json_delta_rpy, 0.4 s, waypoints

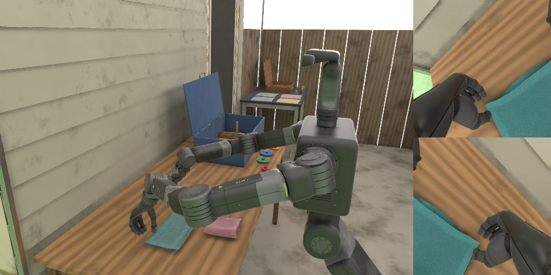R 594 -71 843, -24 -2 -97, 97 8 -24, 29, tips 15 25 124, 21 69 125, 4 69 125, -13 69 122, -28 71 109. L 596 154 841, -24 2 -97, -97 6 24, 29, tips 14 -25 125, 21 -69 125, 4 -69 126, -13 -70 121, -28 -71 109. Base. Camera 15 1083 1572, 33 -89 -31, -94 -35 1

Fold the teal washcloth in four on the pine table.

{"right": {"position": {"x": -78.0, "y": -102.7, "z": 29.2}, "rotation": {"roll": 1.1, "pitch": -10.0, "yaw": 16.6}, "grip": 0.31, "thumb": {"thumb_x": 0.1, "thumb_y": -0.3, "thumb_z": 0.0}, "index": {"index_x": -0.1, "index_y": -0.4, "index_z": 0.0}, "middle": {"middle_x": 0.0, "middle_y": -0.8, "middle_z": 0.0}, "ring": {"ring_x": 0.0, "ring_y": -0.7, "ring_z": 0.0}, "little": {"little_x": 0.0, "little_y": 0.2, "little_z": 0.0}}, "left": {"position": {"x": -17.5, "y": -30.3, "z": 20.7}, "rotation": {"roll": -0.5, "pitch": -4.1, "yaw": -27.0}, "thumb": {"thumb_x": 0.2, "thumb_y": -0.5, "thumb_z": 0.1}, "index": {"index_x": 0.0, "index_y": 0.6, "index_z": 0.1}, "middle": {"middle_x": 0.0, "middle_y": -0.1, "middle_z": 0.0}, "ring": {"ring_x": 0.0, "ring_y": -0.1, "ring_z": 0.0}, "little": {"little_x": 0.0, "little_y": -0.2, "little_z": 0.0}}, "base": {"forward": 0.0, "left": -0.1, "turn_left": 0.0}}
